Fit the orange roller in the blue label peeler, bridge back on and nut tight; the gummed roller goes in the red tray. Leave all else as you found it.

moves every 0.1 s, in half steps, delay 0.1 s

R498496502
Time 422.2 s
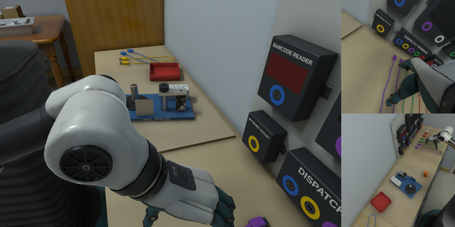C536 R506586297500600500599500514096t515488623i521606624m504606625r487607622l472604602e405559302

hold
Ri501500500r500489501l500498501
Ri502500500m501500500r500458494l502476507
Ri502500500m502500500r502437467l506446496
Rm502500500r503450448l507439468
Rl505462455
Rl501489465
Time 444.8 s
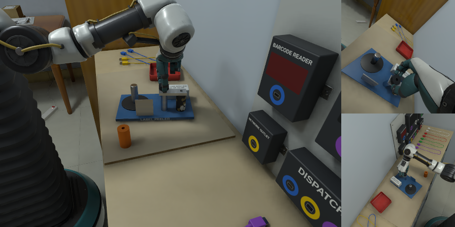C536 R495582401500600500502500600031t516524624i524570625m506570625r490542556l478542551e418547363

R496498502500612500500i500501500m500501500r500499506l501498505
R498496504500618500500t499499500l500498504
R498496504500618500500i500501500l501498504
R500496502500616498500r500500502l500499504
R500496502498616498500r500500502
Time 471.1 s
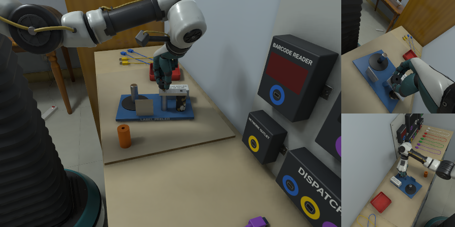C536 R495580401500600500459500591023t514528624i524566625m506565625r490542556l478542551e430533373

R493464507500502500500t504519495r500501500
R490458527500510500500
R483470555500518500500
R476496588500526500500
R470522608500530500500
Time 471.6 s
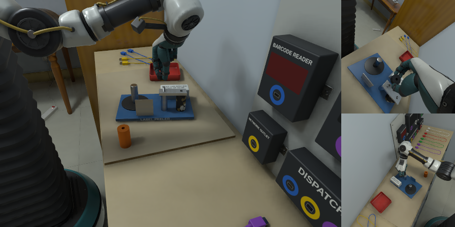C536 R493574408500600500466500594023t515528624i524566625m506564625r490543556l478542551e426537376

R468544616500530500500
R470560606500526500500
R474578592500524500500
R482586571500520498500
R486586545500516498500
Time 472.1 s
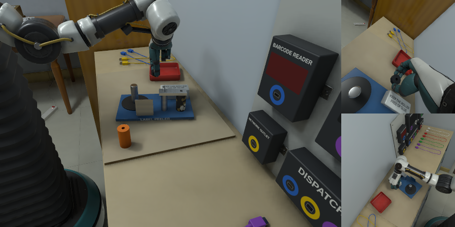C536 R486589434499600500490500599023t515528624i524566625m506564625r490543556l478542551e416545390

R492570523500510498500
R495548508
R498526502500502498500
R498512500
hold
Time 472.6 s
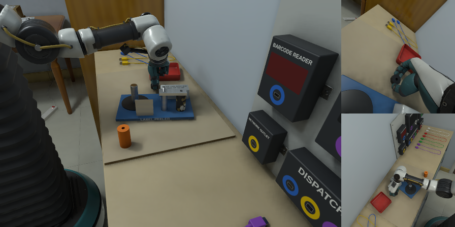C536 R485603439500600500497500600023t515528624i524566625m506564625r490543556l478542551e414546392

hold
R498496500
hold
hold
hold
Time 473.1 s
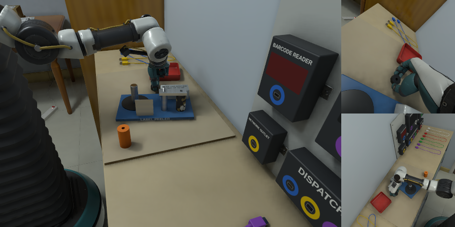C536 R485604438500600500497500600023t515528624i524566625m506564625r490543556l478542551e414546392

hold
Rt502512497i499493498m500495498
Rt500502500i500499500m500499500
Rt500498500i500502500m500502500
Rt500497500i500504500m500504500
Rt500493500i500508500m500508500r500499501l500499501
Rt500489500i500511500m500512500r500500503
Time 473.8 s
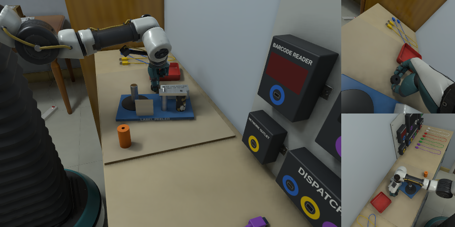C536 R485604438500600500497500600029t515525625i524569626m506567625r490543556l478542551e414546392

Rt500492500i499507500m500509500r500499504l501498505
Rr500498507l501499504
Rl501498504
Rr500499504l501499503
Rr500500502
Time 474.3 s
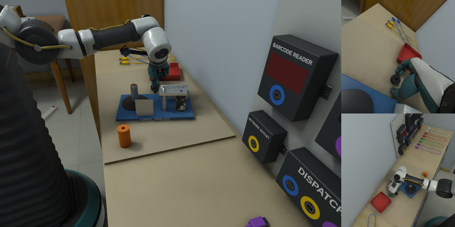C536 R485604438500600500497500600047t515516625i523578626m506578625r490540564l479539556e414546392

Rr500500502l500500502
R498490502
R498474502l500500501
R498450496l500501501
R503422484
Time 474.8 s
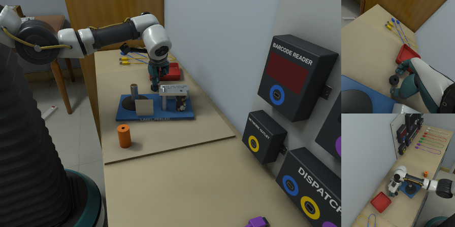C536 R485599438500600500497500600048t515515625i523578626m506578625r490540566l478539559e414547392

R513404465
R525400442500498500500
R533412419
R539428405500498502500
R541444397
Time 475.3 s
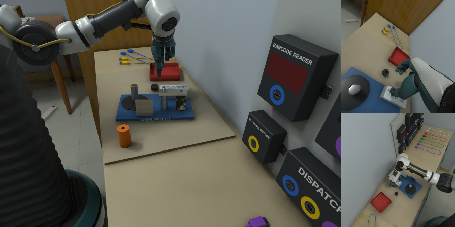C536 R492578422500600500495500600048t515515625i523578626m506578625r490540566l478539559e421543381

R541462397500498500500
R536484411500498500500
R526508432
R516522457
R506524480
